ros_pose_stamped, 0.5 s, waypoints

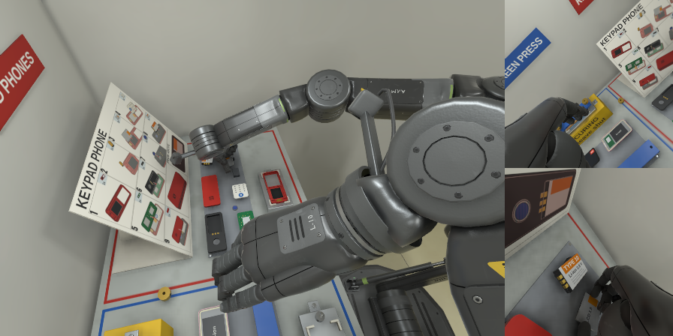R 600 -385 854, -30 -4 -95, 14 -99 0, 22, tips 17 21 107, 17 73 108, 7 43 74, -9 40 66, -22 39 59. L 501 79 1157, 0 0 -100, -100 0 0, 96, tips 15 12 123, 21 -106 124, 4 -106 125, -13 -107 122, -28 -104 102. Base. Camera 526 195 1470, -1 -67 -74, -100 4 -3
right_pose: {position: {x: 0.6003, y: -0.3851, z: 0.8541}, orientation: {x: 0.985, y: 0.069, z: -0.155, w: 0.008}}
right_gripper: {position: 0.0222}
right_thumb: {thumb_x: 0.0165, thumb_y: 0.0210, thumb_z: 0.1073}
right_index: {index_x: 0.0167, index_y: 0.0731, index_z: 0.1080}
right_middle: {middle_x: 0.0065, middle_y: 0.0433, middle_z: 0.0744}
right_ring: {ring_x: -0.0095, ring_y: 0.0402, ring_z: 0.0658}
right_little: {little_x: -0.0216, little_y: 0.0392, little_z: 0.0591}
left_pose: {position: {x: 0.5007, y: 0.0794, z: 1.1571}, orientation: {x: 0.707, y: -0.707, z: -0.001, w: 0.000}}
left_gripper: {position: 0.0960}
left_thumb: {thumb_x: 0.0151, thumb_y: 0.0120, thumb_z: 0.1231}
left_index: {index_x: 0.0211, index_y: -0.1056, index_z: 0.1242}
left_middle: {middle_x: 0.0040, middle_y: -0.1062, middle_z: 0.1253}
left_ring: {ring_x: -0.0125, ring_y: -0.1069, ring_z: 0.1215}
left_little: {little_x: -0.0281, little_y: -0.1044, little_z: 0.1022}
base: {forward: 0.0000, left: 0.0000, turn_left: 0.000}

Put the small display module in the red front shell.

right_pose: {position: {x: 0.6003, y: -0.3852, z: 0.8538}, orientation: {x: 0.985, y: 0.069, z: -0.155, w: 0.008}}
right_gripper: {position: 0.0076}
right_thumb: {thumb_x: 0.0165, thumb_y: 0.0247, thumb_z: 0.1057}
right_index: {index_x: 0.0167, index_y: 0.0680, index_z: 0.1064}
right_middle: {middle_x: 0.0065, middle_y: 0.0434, middle_z: 0.0692}
right_ring: {ring_x: -0.0099, ring_y: 0.0401, ring_z: 0.0613}
right_little: {little_x: -0.0204, little_y: 0.0392, little_z: 0.0558}
left_pose: {position: {x: 0.5006, y: 0.0793, z: 1.1571}, orientation: {x: 0.707, y: -0.707, z: -0.001, w: 0.000}}
base: {forward: 0.0001, left: 0.0002, turn_left: 0.000}
